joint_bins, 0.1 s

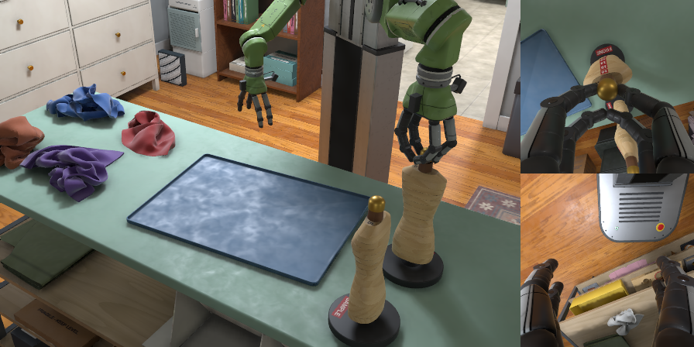R joints -8 -68 66 55 163 63 81, 179 -182 724, 0 0 -100, 0 100 0, 126, tips 18 -74 147, 18 74 147, -18 74 147, -18 -74 147. L joints 65 54 10 41 48 -132 -102, 341 747 1065, 0 0 -100, -8 100 0, 21, tips 19 18 147, 18 -18 146, -18 -6 142, -18 6 142. Torso joints 833. Base. Camera 1092 1442 1627, -42 -74 -52, -86 50 -1

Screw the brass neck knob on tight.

128 128 128 128 128 128 128 255 128 128 128 128 128 128 128 128 128 128 128 128 128 123 129 135 133 121 89 11 128 128 128 128 128 128 128 128 128 128 128 128 128 128 128 128
